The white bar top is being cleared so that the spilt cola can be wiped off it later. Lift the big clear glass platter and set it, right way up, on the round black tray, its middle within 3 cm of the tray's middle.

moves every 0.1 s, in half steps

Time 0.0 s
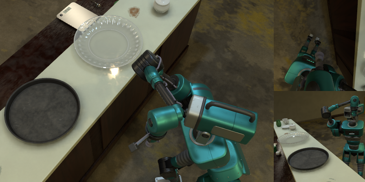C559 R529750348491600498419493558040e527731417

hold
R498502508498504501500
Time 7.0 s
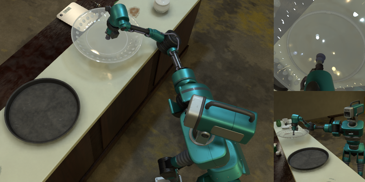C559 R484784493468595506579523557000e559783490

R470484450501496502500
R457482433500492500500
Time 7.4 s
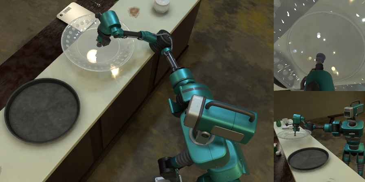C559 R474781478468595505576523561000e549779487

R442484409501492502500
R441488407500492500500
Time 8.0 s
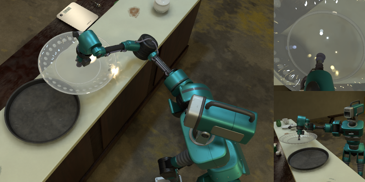C559 R454780447467594502570523568000e529773473

R441498407500492504500e448478441
R441500410500492504500
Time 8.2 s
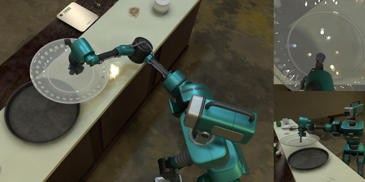C559 R447780437466594501567524570000e523771467

R442500409499492505500
R442504409499492505500
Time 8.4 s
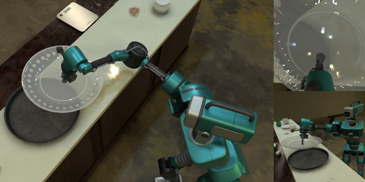C559 R440782427465594499565525572000e517769459

R442504409500492504500
R445506414500492504500
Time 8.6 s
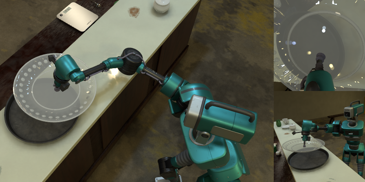C559 R434783417464593499563525574000e512769449

R447510420500492504500
R452516433499492503500
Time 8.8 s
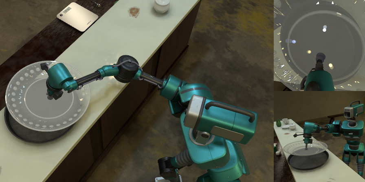C559 R428785408463593497560526576000e508769439

R462522446499494503500
R474530464
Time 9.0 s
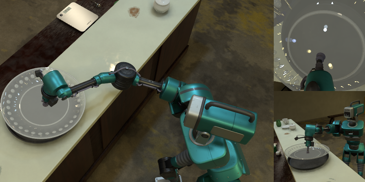C559 R424788403463593496559526577000e506769430

R484534482
R491530494
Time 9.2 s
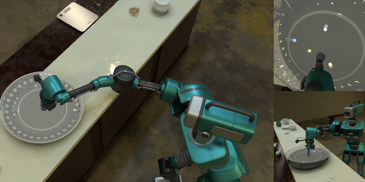C559 R422793401463593497559526577000e505771428

R496522500
R498514501501498502500
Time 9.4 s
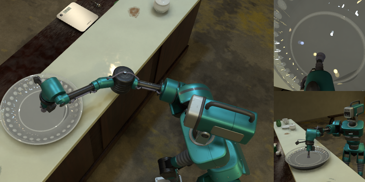C559 R422795401463593496559526577000e504773428

R498510501
Re500498504
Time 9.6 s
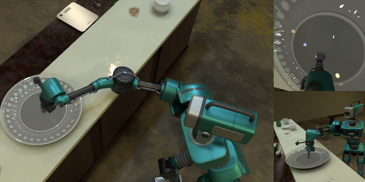C559 R422796401463593497558526577000e504773428

hold
hold
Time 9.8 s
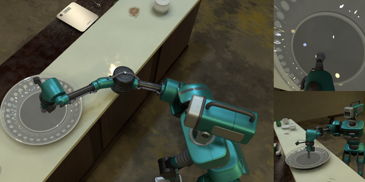C559 R422796401463593497558526577000e504773427

R498508501498502501530
hold
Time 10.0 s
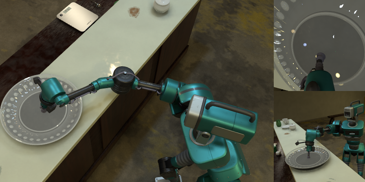C559 R422796401463593496559526577000e504773427

hold
hold
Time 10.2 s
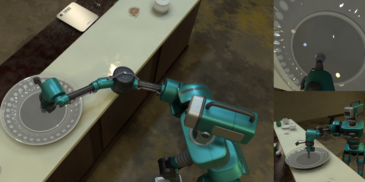C559 R422796401463593496559526577040e504773427

hold
hold
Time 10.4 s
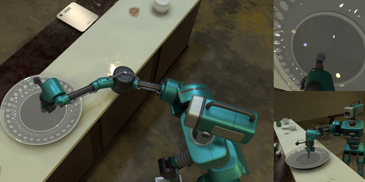C559 R422796401463593496559527577040e504773428

R501504502
R503496501
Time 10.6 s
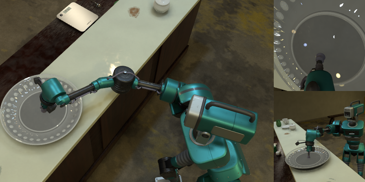C559 R422796401463593496559527577040e504773428

R504486502501500502500
R508470502499500510500
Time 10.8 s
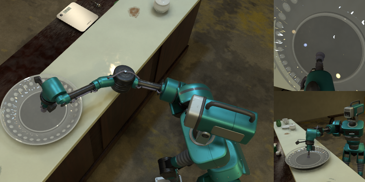C559 R422794401461592497558527577040e505773429

R515456502498500520500
R521440504497498530500
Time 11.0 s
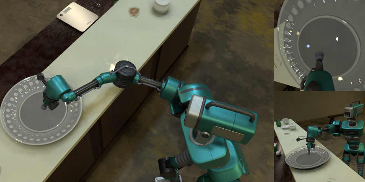C559 R424788401453588496555533577040e506772435

R525428503496498535500
R530424503496500535500e527484563
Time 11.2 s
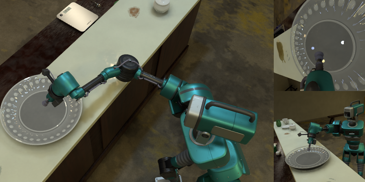C559 R427780402441581494550542576040e508771442

R530426503496500535500e524484551
R527434502496500535500e523492545
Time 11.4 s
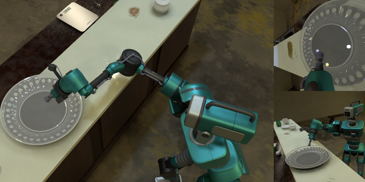C559 R431772402431572493543549575040e511769448

R523446503497500534500
R517462501497500530500
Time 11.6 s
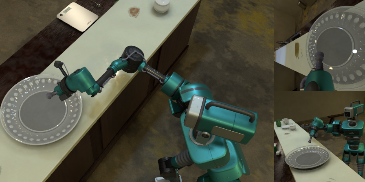C559 R433766402422562493537555575040e513769453

R512476500497500525500
R504490500
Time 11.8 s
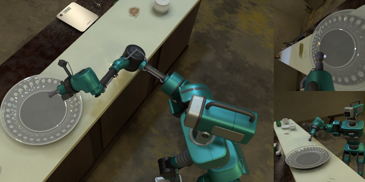C559 R434764402417555492532559574040e515771455

hold
R499500498500498500500
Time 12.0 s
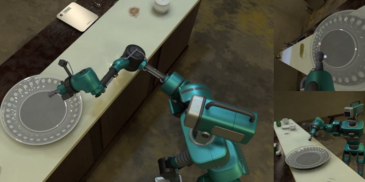C559 R434764402417555492532559574040e515771456

R500500500
R499500503500500500500
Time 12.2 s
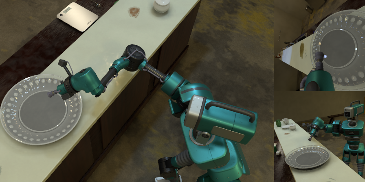C559 R434764402417555491531559574040e515771456

R500500500
hold
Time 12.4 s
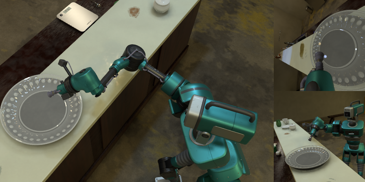C559 R434764402417555492532559574040e515771456

hold
hold
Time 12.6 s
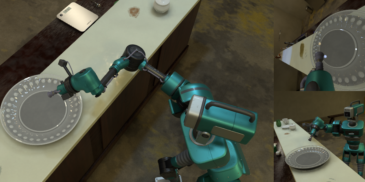C559 R434764402417555492532559574040e515771456

hold
hold
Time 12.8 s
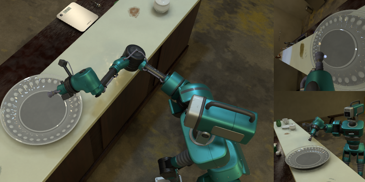C559 R434764402417555492532559574040e515771456

hold
hold
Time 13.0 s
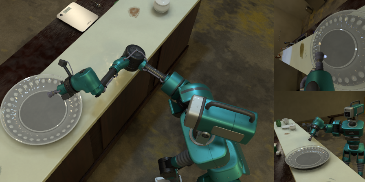C559 R434764402417555492532559574040e515771456

hold
hold
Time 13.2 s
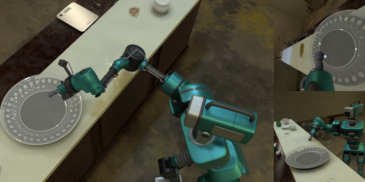C559 R434764402417555492532559574040e515771456

hold
hold
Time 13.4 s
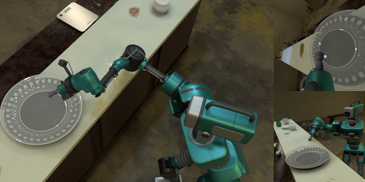C559 R434764402417555492532559574040e515771456

hold
hold
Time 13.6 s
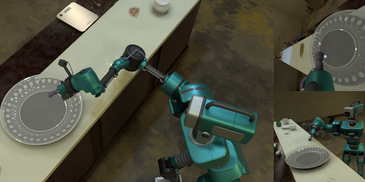C559 R434764402417555492532559574040e515771456

done
